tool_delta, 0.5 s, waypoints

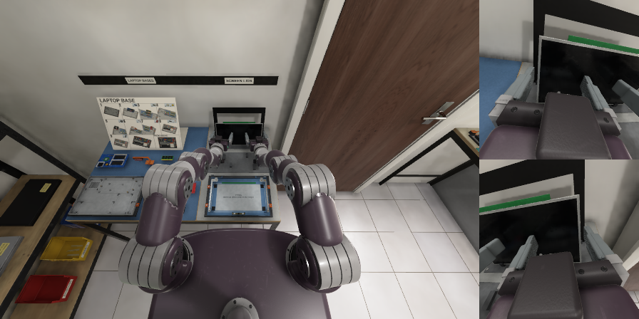R 90 755 698, -12 24 96, 99 3 12, 94. L -97 754 699, 14 24 96, 99 -3 -13, 94. Base. Head 0 55. Camera 846, 0 82 57, 100 0 0

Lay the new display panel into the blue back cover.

R500500500500500500478 L500500500500500500477 B500500500
